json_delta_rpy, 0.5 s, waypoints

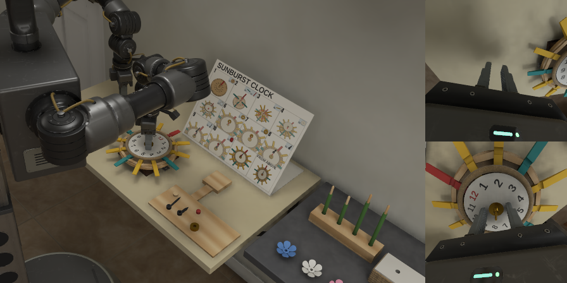R 402 83 63, 0 0 -100, -42 -91 0, 42. L 391 321 98, 0 0 -100, -11 -99 0, 22. Base. Camera -76 -1122 1138, 40 66 -63, 89 -44 10

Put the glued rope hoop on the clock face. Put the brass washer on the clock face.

{"right": {"position": {"x": 0.2, "y": -2.1, "z": 25.3}, "rotation": {"roll": 0.0, "pitch": 0.0, "yaw": 0.3}}, "left": {"position": {"x": 0.1, "y": 0.0, "z": 0.0}, "rotation": {"roll": -0.1, "pitch": 0.1, "yaw": 0.0}}}
